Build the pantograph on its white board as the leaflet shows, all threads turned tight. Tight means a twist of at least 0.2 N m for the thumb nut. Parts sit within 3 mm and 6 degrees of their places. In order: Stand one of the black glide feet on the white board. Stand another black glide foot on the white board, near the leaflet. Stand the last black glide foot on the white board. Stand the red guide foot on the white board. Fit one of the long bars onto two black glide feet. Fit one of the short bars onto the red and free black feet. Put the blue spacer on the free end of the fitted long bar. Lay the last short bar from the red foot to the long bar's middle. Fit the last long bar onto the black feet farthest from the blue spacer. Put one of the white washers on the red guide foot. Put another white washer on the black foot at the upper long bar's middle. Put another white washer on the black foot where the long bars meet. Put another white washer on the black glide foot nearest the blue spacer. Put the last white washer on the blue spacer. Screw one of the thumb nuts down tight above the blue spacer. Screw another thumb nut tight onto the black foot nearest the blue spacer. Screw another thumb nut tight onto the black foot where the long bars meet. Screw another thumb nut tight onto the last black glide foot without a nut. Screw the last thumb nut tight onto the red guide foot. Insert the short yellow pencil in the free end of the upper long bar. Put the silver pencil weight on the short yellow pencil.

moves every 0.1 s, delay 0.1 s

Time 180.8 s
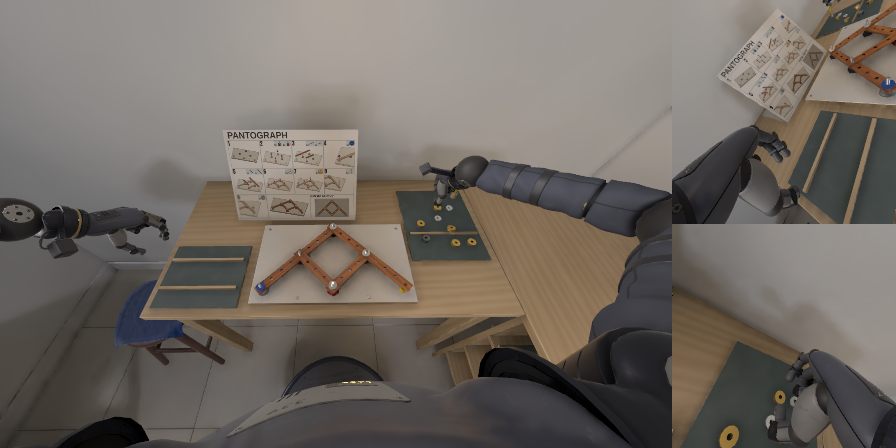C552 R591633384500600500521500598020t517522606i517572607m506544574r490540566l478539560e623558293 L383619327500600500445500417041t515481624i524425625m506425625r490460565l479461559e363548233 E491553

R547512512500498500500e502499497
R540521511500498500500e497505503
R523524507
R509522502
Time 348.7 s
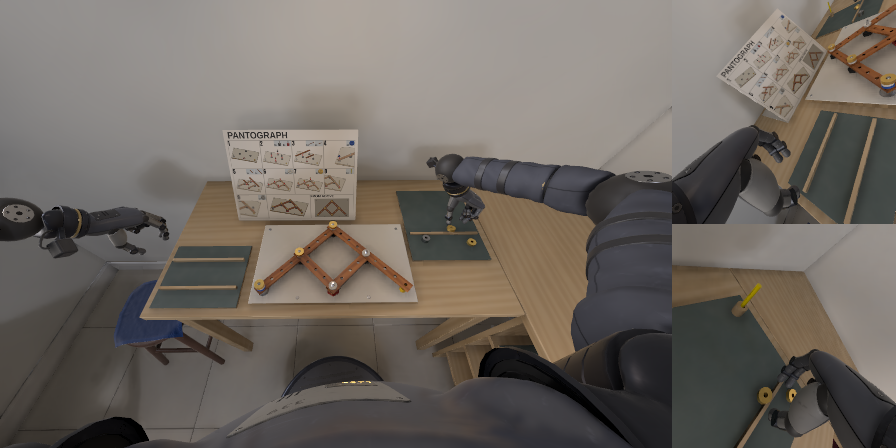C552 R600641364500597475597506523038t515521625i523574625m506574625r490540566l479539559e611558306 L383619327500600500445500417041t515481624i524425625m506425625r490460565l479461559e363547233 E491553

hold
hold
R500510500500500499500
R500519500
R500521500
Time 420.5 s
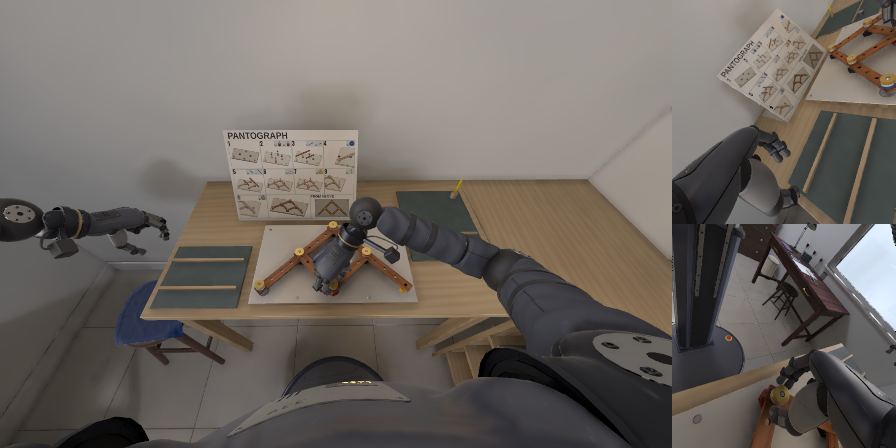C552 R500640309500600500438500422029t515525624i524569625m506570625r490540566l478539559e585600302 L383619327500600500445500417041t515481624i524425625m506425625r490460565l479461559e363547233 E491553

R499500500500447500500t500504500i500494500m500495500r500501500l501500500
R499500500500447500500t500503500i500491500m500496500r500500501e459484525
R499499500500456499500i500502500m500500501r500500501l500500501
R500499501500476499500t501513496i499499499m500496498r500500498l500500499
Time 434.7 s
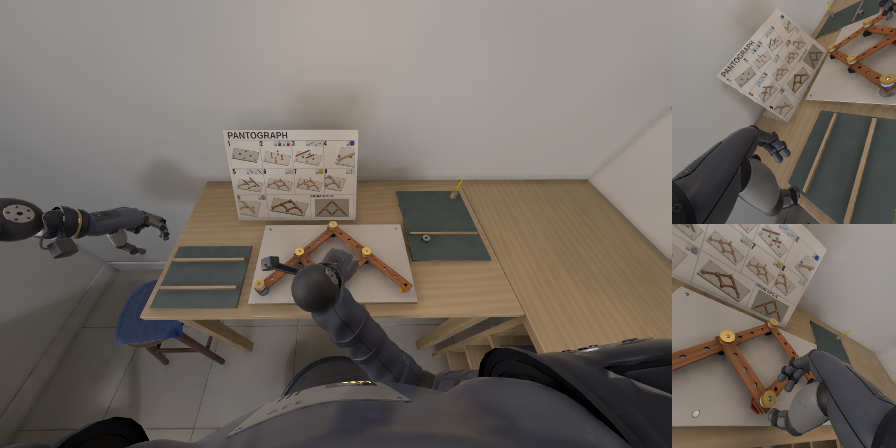C552 R500631309500600500537500593041t515513626i522584627m505555614r490540566l478539559e544630248 L383619327500600500444500417041t515481624i524425625m506425625r490460565l479461559e363547233 E491553

Rt500475497i494522497m501488464
Ri496512497m501498480
Rm501499491
Rm500500495
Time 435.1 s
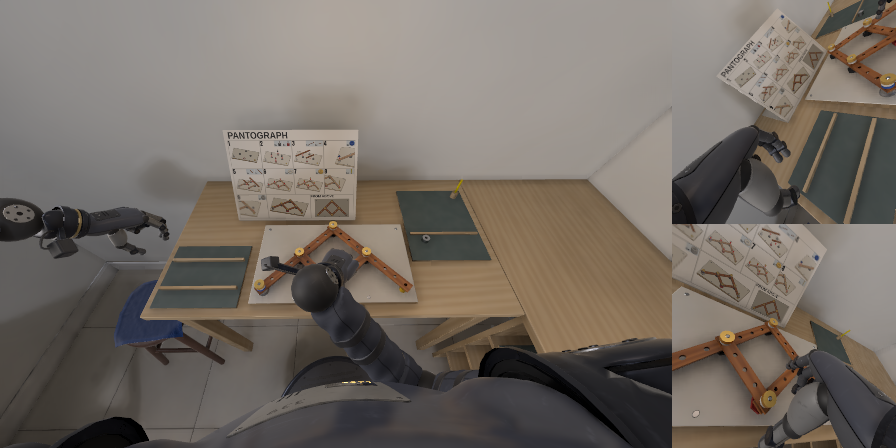C552 R500631309500600500537500593070t515489623i516605624m506543579r490540566l478539559e544630248 L383619327500600500445500417041t515481624i524425625m506425625r490460565l479461559e363547233 E491553

Rt500502501i499498501m500500496
R504500504t500510501i499489501
R511499509500499500500t500511501i499488501e512501510
R521498517501497500500t501513501i500487500e523501517
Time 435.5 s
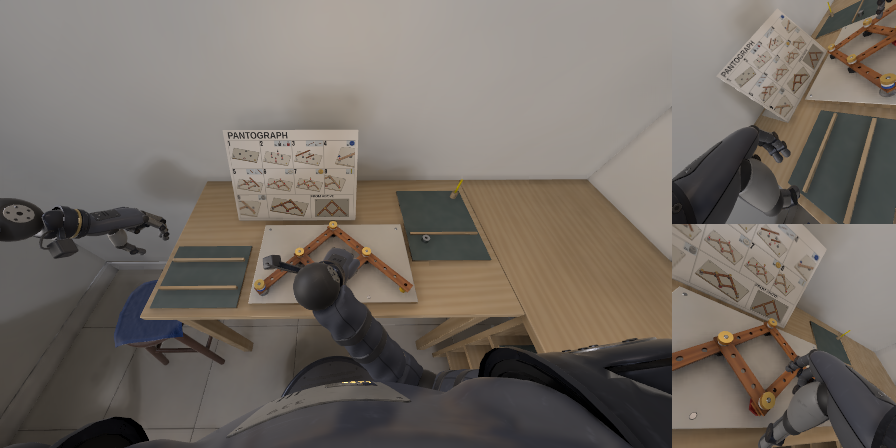C552 R502630311500600500536500593059t515495624i515595625m506543575r490540566l478539559e546630250 L383619327500600500445500417041t515481624i524425625m506425625r490460565l479461559e364547234 E491553

R530498524501495500500i500489500e528501516
R537498530500494500500t500504499i500488500e530500515
R541498533500494500500t500502498i500488500e536498518
R541497533501494500500t499508499i500488500e537496517
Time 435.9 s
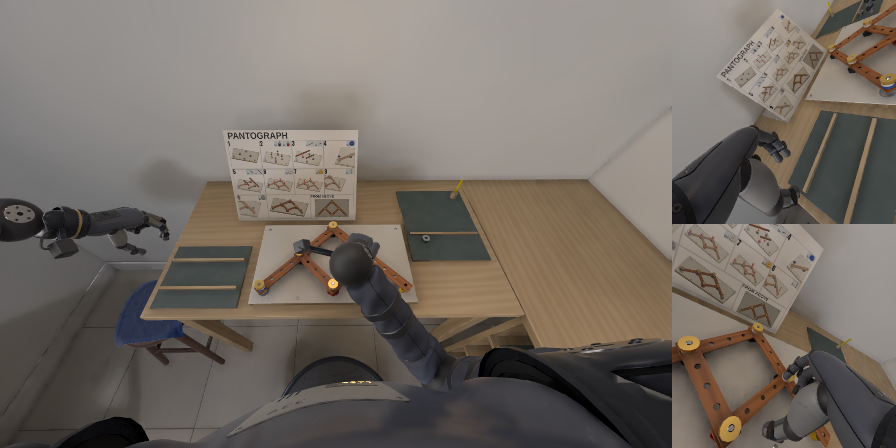C552 R517630323500600500528500596043t515504625i515580625m506543575r490540566l478539559e560630258 L383619327500600500444500417041t515481624i524425625m506425625r490460565l479461559e363547233 E491553

R541497533501494500500t500510500i500488500e534495513
R542498534501494500500t500511500i500488500e532494511
R542498534501494500500t500511500i500495500e531493510
R541498533501494500500t500510500i500495500e529491510
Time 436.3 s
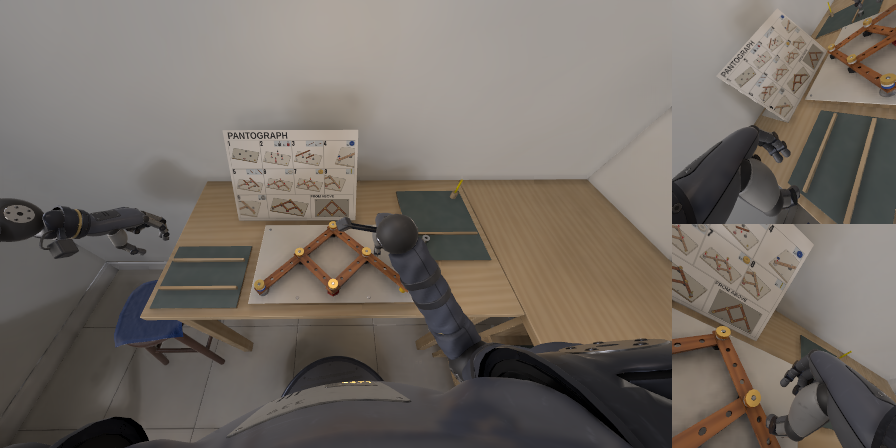C552 R536629338500600501519499598024t515516625i515567626m506543574r490540566l478539559e574627263 L383619327500600500445500417041t515481624i524425625m506425625r490460565l479461559e363547233 E491553

R541497533502494500500t500510500e528490510
R541497534502494500500t500501500e527489510
R541498534501494500500t501510498i502488497m500500498r500500499l500500499
R541498533501495500500t500505500i500499500m500501500r499500500l501500500
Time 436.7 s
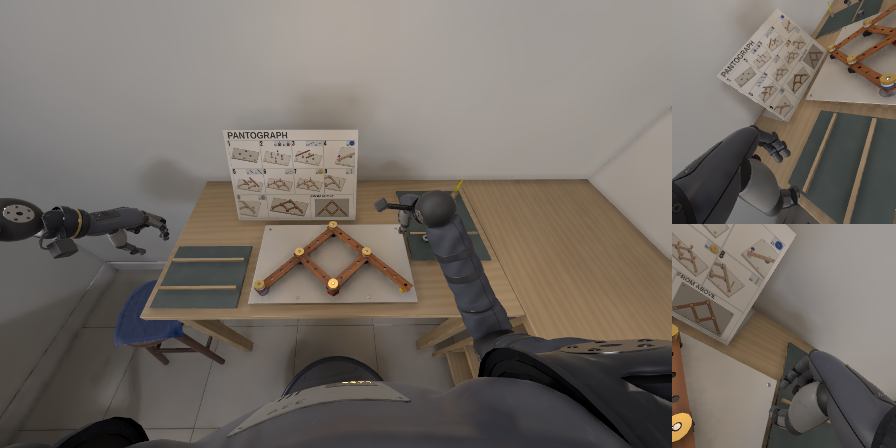C552 R554627354499600503510497599014t515524624i516563625m506543574r490540566l478539559e586622268 L383619327500600500445500417041t515481624i524425625m506425625r490460565l479461559e363547233 E491553

R542497533501495500500t501510498i501492498m500500499r500500499
R542497533501494500500t500499501i499506501m500500501r500500501l500500501
R541498534502494500500t499499501
R541498534502494500500t499498501
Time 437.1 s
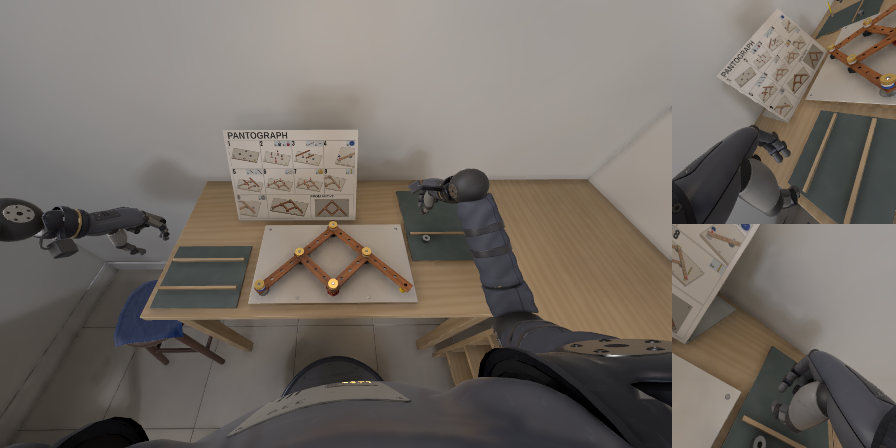C552 R572626369499600504501496600009t515529624i516562625m506543574r490540566l478539560e595615275 L383619327500600500445500417041t515481624i524425625m506425625r490460565l479461559e363547233 E491553

R541497533501494500500
R541497533501494499500
R541498533502494499500
R541498533502494500500
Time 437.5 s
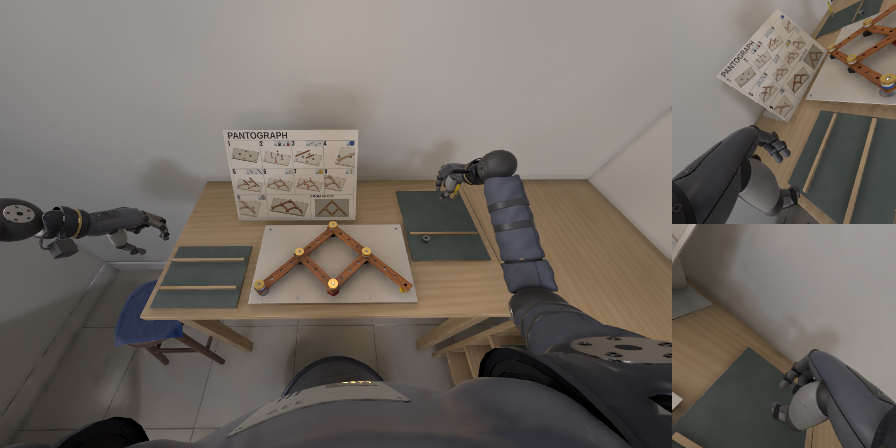C552 R591625384499600505491495599010t515529624i516564625m506543574r490540566l478539560e601606284 L383619327500600500445500417041t515481624i524425625m506425625r490460565l479461559e363547233 E491553

R541498533501494500500
R541498533501495499500
R539499533501495499500
R531501526501495499500
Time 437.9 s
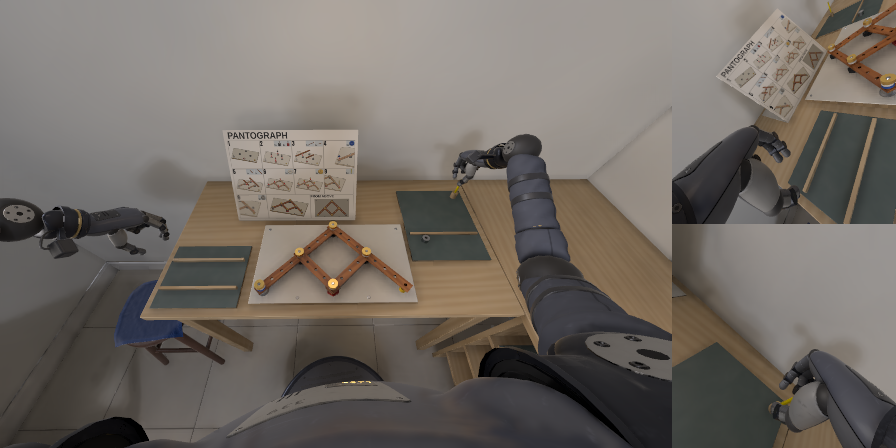C552 R609624399498600506483494598010t515529624i516564625m506543574r490540566l478539560e602594297 L383619327500600500445500417041t515481624i524425625m506425625r490460565l479461559e363547233 E491553

R521503517501497499500
R511504509501498499500
R504504504
R501503501
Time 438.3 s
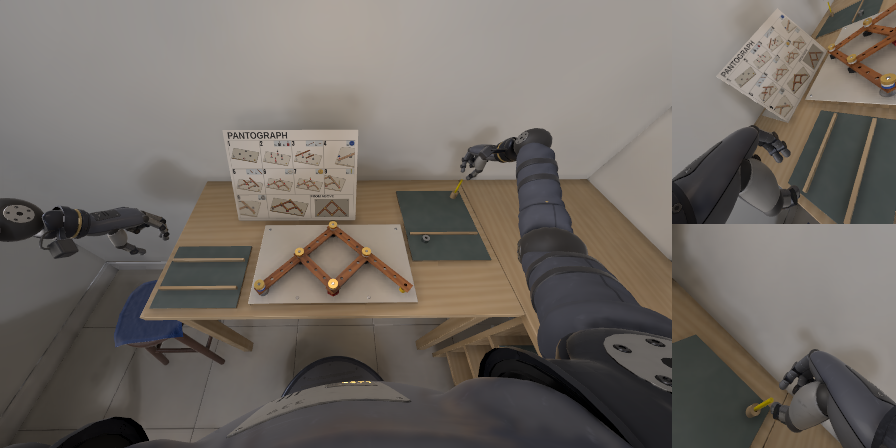C552 R615626404498600507479493597010t515529624i516564625m506543574r490540566l478539560e601587303 L383619327500600500445500417041t515481624i524425625m506425625r490460565l479461559e363547233 E491553

R500502501
hold
hold
hold
hold
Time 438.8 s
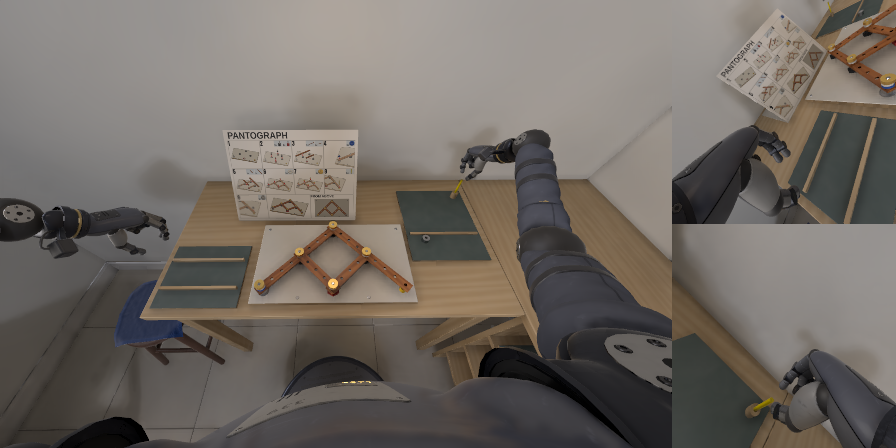C552 R615626404499600507479493597010t515529624i516564625m506543574r490540566l478539560e600587303 L383619327500600500445500417041t515481624i524425625m506425625r490460565l479461559e363547233 E491553

hold
R499510499
R499520499
R499522500
R500518500
